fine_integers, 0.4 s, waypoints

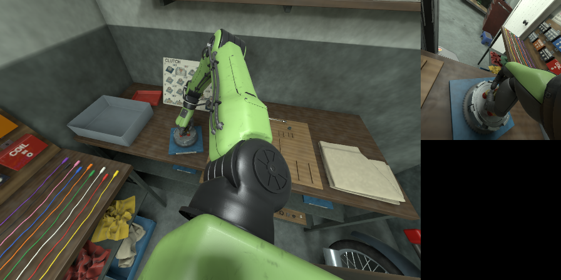R 393 -472 92, 1 -4 -100, 20 98 -4, 5, tips 19 33 105, 18 61 108, 6 44 67, -10 42 60. Base. Head -66 52. Camera 80 -69 661, 25 -56 -79, -91 -41 0
39308,-47241,9249,3207,31082,-606,484,1859,3292,10539,1798,6106,10757,620,4445,6745,-1001,4176,6022,0,0,0,-11527,9090

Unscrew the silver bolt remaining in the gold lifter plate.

39291,-47238,9273,3210,31072,-649,0,1859,4092,10339,2034,4972,10412,619,4451,6851,-1001,4176,6122,-2,-1,-1,-11523,9089
